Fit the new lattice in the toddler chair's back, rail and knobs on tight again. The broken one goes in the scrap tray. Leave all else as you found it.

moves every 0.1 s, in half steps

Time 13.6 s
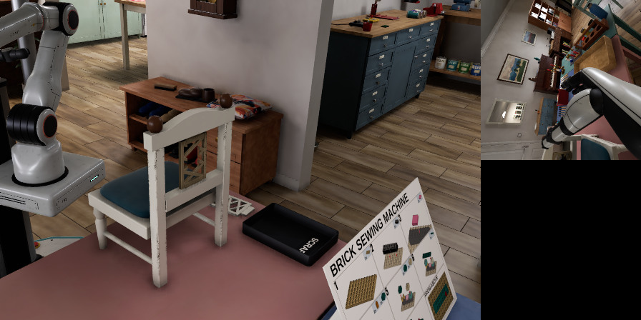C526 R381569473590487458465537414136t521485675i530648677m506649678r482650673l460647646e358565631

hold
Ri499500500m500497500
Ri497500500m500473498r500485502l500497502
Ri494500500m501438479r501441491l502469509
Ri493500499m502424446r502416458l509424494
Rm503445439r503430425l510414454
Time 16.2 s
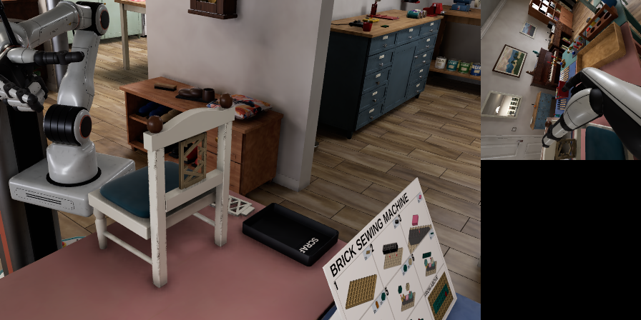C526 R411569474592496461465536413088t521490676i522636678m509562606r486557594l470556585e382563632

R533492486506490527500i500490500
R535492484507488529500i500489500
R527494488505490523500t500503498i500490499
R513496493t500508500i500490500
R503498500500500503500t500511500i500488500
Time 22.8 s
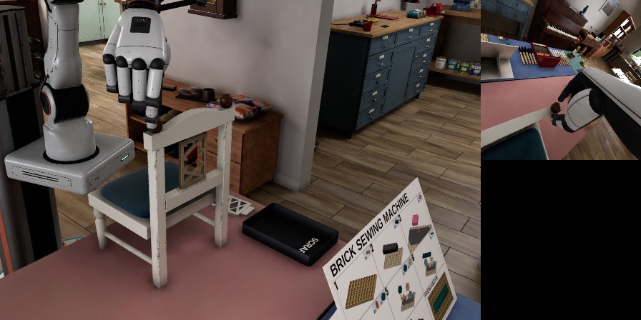C526 R464580456500600500506500400017t522539677i522594678m509562605r486557594l470556585e388531565

R499510501t500506499i500494499m500500499r500500498l501500499
R499502501t499501500i499499500m500501500r500500499l501500500
Rt500503500i500497500r500500501
Ri500497501m500500501r500500501
Rt500504500i500496500
Rt500503499i500497499
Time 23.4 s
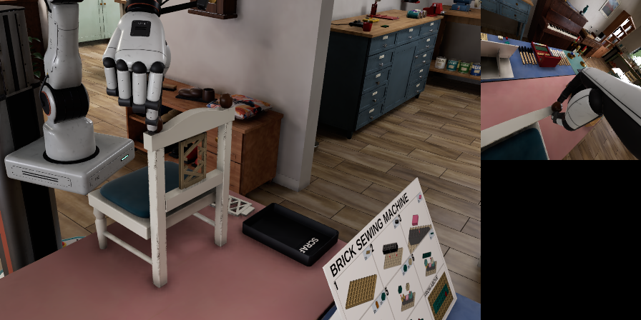C526 R464581456500600500506500400012t521543676i522590678m509562605r486557594l470556584e388531566

Rt501512497i501488496m500500497r500501497l500500497
Rt502521494i503480493m500499495r500500496
Rt502523493i504477492r500500496l501500496
Rt502524492i504477492m500500495r500500496l501501496
Rt502523493m500500495r500500496
Rr500500496l501501497
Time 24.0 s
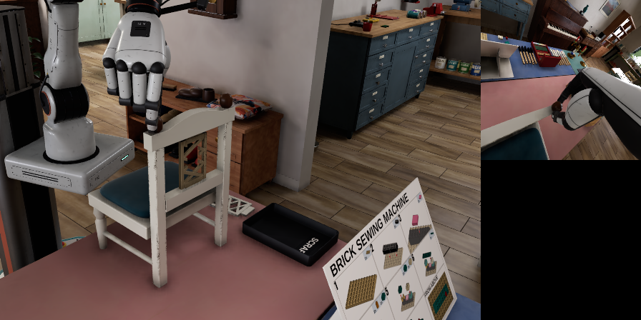C526 R464581456500600500506500400009t521545676i522589678m509562597r486557587l470557578e388531566

Rm500500496r500501496l500501497
Rm500500496r500501496l500501497
Rm500500496r499501496l500501497
Rm500500496r499501496l500501497
R501496501
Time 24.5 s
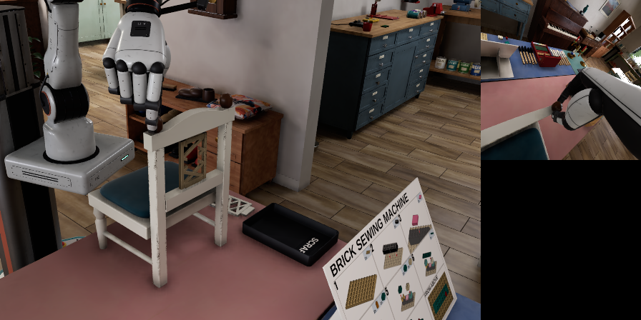C526 R464581456500600500506500400009t521544676i522589677m509562591r486558581l469558573e388531566

Rm500502498r500502498l500501498
hold
Rm500502498r500502499
R499496501
R499496501499494499500
R499496501499482499500
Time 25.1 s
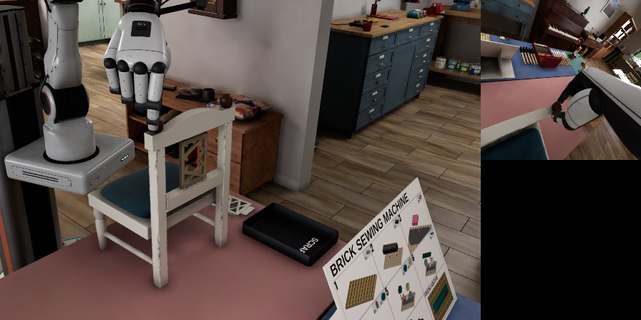C526 R464581456500600500510500400011t521545676i522589678m509564589r486560580l469559572e388531566

R499496501500466500500
R497496503500448500500
R497498503500438500500
R497496503500436500500
R497496503499438499500
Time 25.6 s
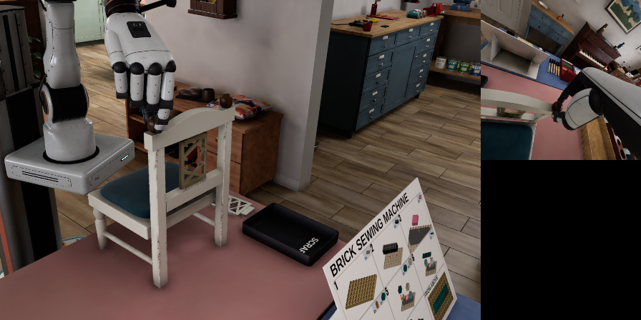C526 R464581455499600500558501418010t521545676i522590678m509564589r486560580l469559572e385530566

R497498503499438499500
R497498503501436499500
R498498504501436499500
R498498504501438499500
R498498504501450499500
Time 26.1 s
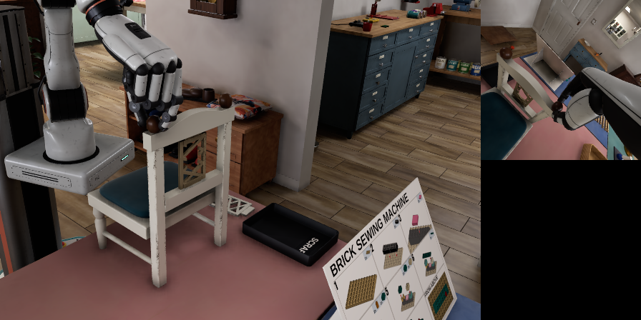C526 R464581455500600499593500464010t521545676i522590678m509564589r486560580l469559572e386532557

R500498503503466500500
R500498506503482500500
hold
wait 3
Rt501505499i501495499m500500502r500499501l500500501
Rt500496500i500504500m500499503r500499503l500499502
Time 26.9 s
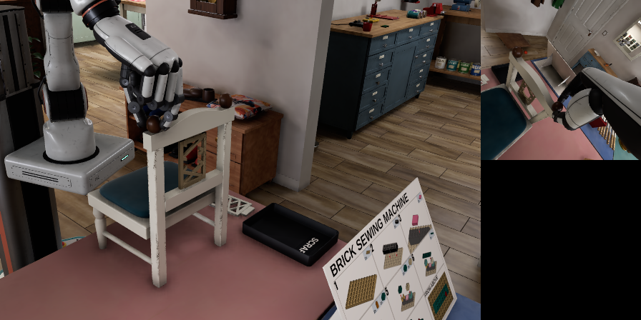C526 R464581455500600500597500475011t520545676i522590678m510564589r486560580l469559572e387535551

Rt500496500i500504500m500499504r500499504l501499503
Rm500500504l501499503
Rt500498500m500500503r500500503
Rm500500503l500500502
Rt500501500i500499500r500500502
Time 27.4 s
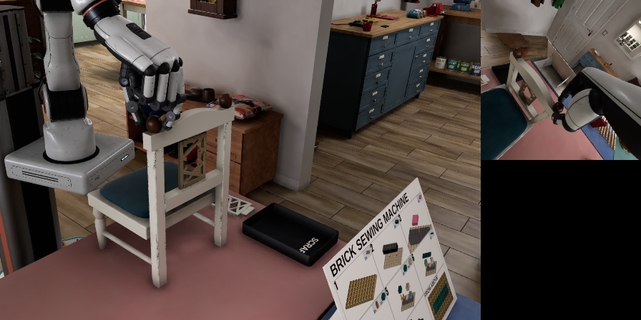C526 R464581456500600500597500475017t520540676i522594678m510563595r486559585l469558577e387534552

Rt501505499i501495499m500500502l501500502
Rt501512498i501488498r500499502
Rt501515497i501485497
R499498501t498513497i502486497m500500501
Rt497513497i503486497
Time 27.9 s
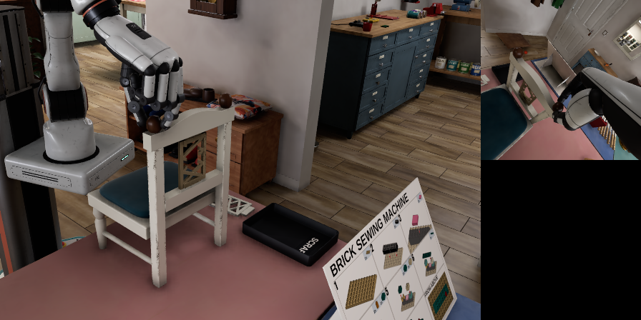C526 R464581456500600500597500475010t520545676i522590678m510563596r486558587l470558578e387534552

Rt497514497i505486496m500500501r500500501l500500501
Rt496515497i506486496
Rt496516497i506485496m500500501
Rt496517497i505484496
Rt497518497i503483496
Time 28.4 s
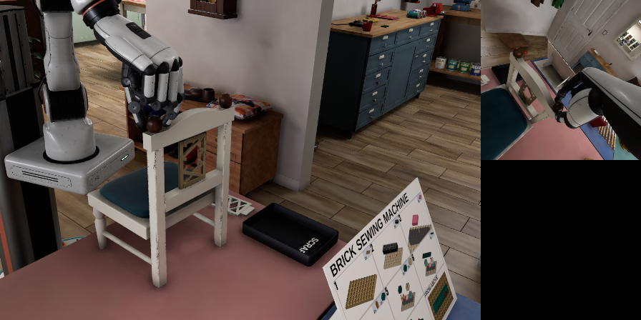C526 R464581456500600500597500475006t510548676i533587678m510563598r486558588l469558579e387534552

Rt499518497i502483496
Rt501517498i500484496
Rt496503500i503497500
Rt496500500i504501500
Rt496498499i503502499
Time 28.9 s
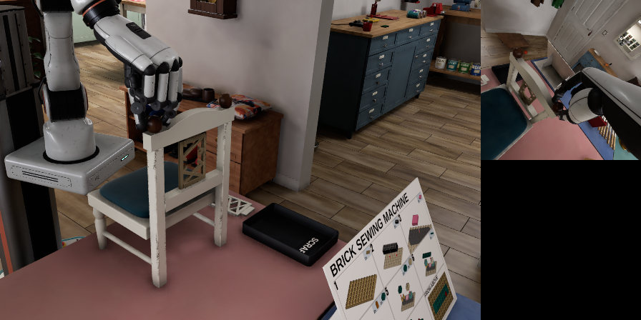C526 R464581456500600500597500475000t501552676i540583678m510563598r486558588l469558579e387534552

Rt501495499i498505499
Rt509491500i491508500
Rt516490500i485509500
Rt517493500i485506500
Rt511500499i491500499
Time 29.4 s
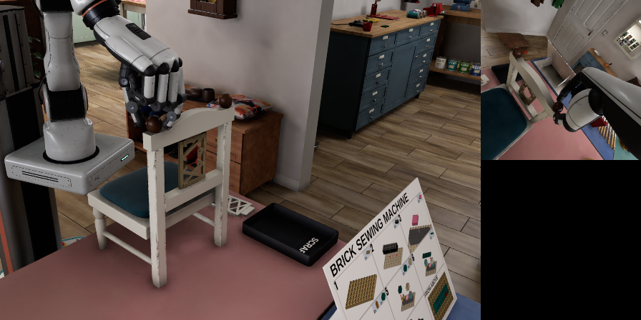C526 R464581456500600500597500475015t518541676i524594678m510563598r486558588l469558579e387534552

Rt505508499i497492499
Rt502514498i500486498
Rt498514497i501485497
Rt498513497i502486496
Rt497513497i504486496
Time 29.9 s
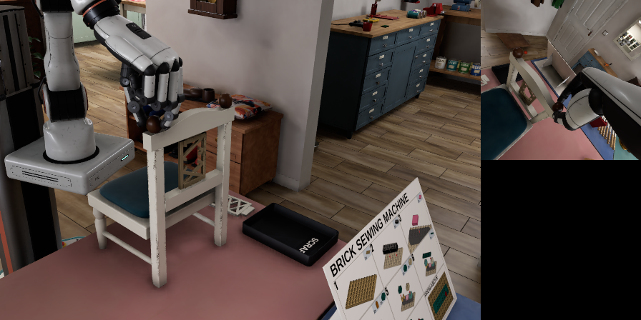C526 R464581456500600500597500475010t519545676i522590678m510563598r486558588l469558579e387534552

Rt497514497i505486496
Rt496516497i506485496
Rt497517497i506484496
Rt497517497i505484496
Rt499517497i503483496
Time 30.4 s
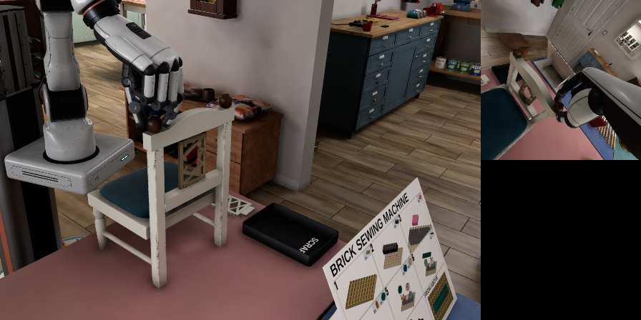C526 R464581456500600500597500475004t508549676i534586678m510563598r486558588l469558579e387534552

Rt501517498i501484496
Rt496504500i503496500
Rt496501500i503499500
Rt496499500i504501500
Rt499497500i501503499
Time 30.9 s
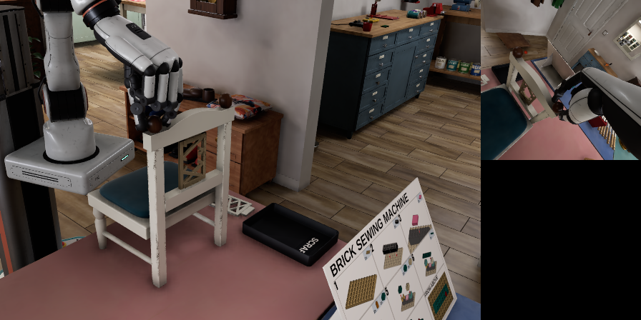C526 R464581456500600500597500475000t501552676i540584678m510563598r486558588l469558579e387534552

Rt506493500i495507500
Rt514490500i487509500
Rt517491500i483508500
Rt513496499i487502499
Rt507505499i494495499
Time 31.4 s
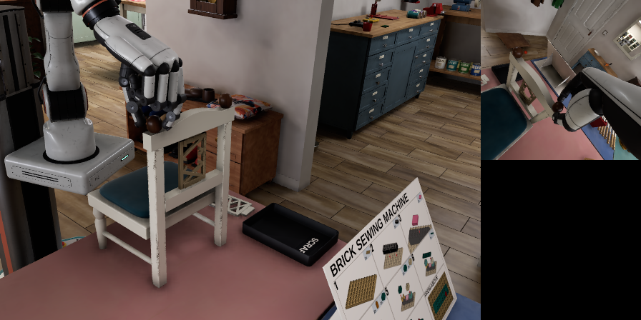C526 R464581456500600500597500475015t519542676i522593677m510563598r486558588l469558579e387534552

Rt503512498i499488498
Rt502515497i501485497
Rt498513497i502486497
Ri504486497
Rt496514497i505486496
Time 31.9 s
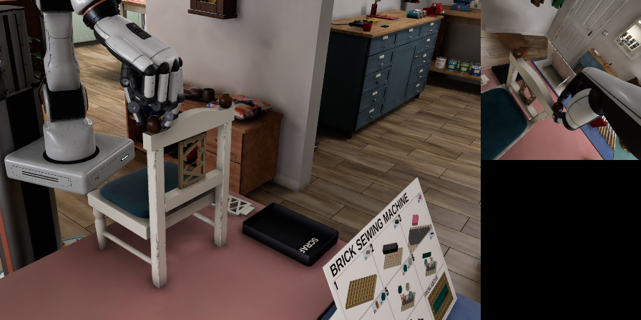C526 R464581456500600500597500475010t519545676i523590678m510563598r486558588l469558579e387534552

Rt496515497i506485496
Rt496516497i506485496
Rt497517497i505484496
Rt498518497i503483496
Ri502483496
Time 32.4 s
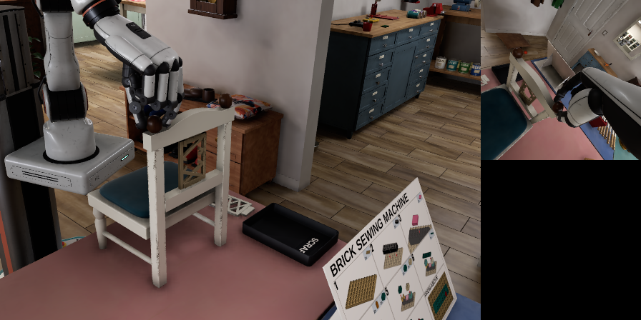C526 R464581456500600500597500475003t506550676i535586678m510563598r486558588l469558579e387534552

Rt502517498
Rt496503500i503498499
Rt496499500i504501499
Rt497497500i503503500
Rt503493500i497506500
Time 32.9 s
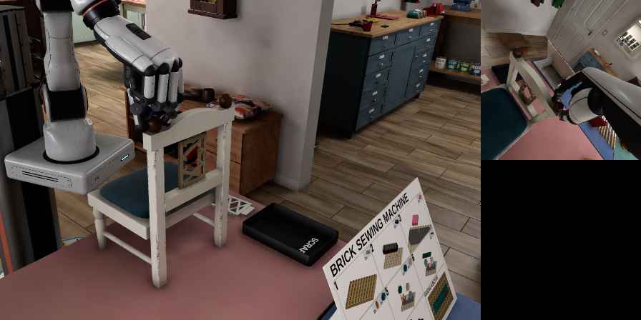C526 R464581456500600500597500475001t501551676i541584677m510563598r486558588l469558579e387534552

Rt511491500i490509500
Rt517491500i484508500
Rt515495500i486504500
Rt509501499i491498499
Rt504509498i497490498
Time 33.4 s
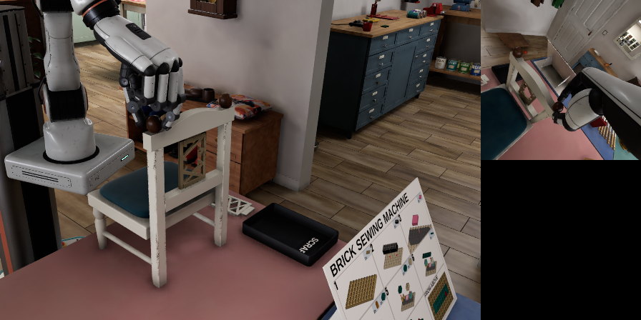C526 R464581456500600500597500475013t520543676i522592677m510563598r486558588l469558579e387534552

Rt502514497i500486497
Rt499513497i502486497
Rt498513497i503486497
Rt497513497i504486497
Rt497514497i506486496
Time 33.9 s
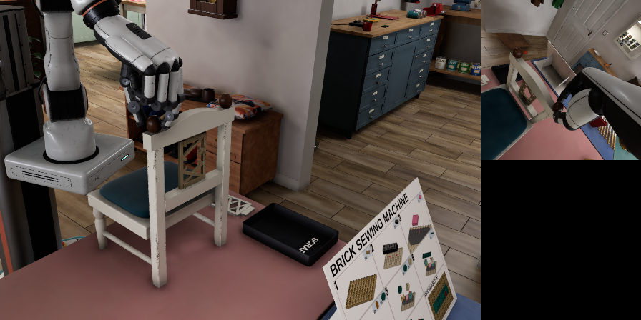C526 R464581456500600500597500475010t517545676i524590678m510563598r486558588l469558579e387534552

Rt496516497i506485496
Rt497517497i506484496
Rt497518497i504484496
Ri503483496
Rt501517498
